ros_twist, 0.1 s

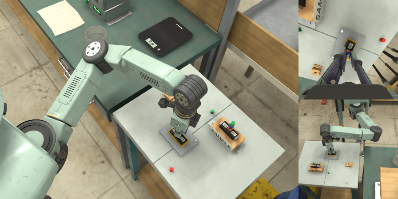R 559 -284 61, 0 1 -100, -99 -10 0, 13. Base. Camera 181 -420 884, 43 30 -85, 59 -81 1

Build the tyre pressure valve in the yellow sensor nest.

twist: {linear: {x: 0.000, y: 0.000, z: 0.000}, angular: {x: 0.00, y: 0.00, z: 0.00}}
gripper: {position: 0.023}
cmd_vel: {linear: {x: 0.000, y: 0.000}, angular: {z: 0.00}}
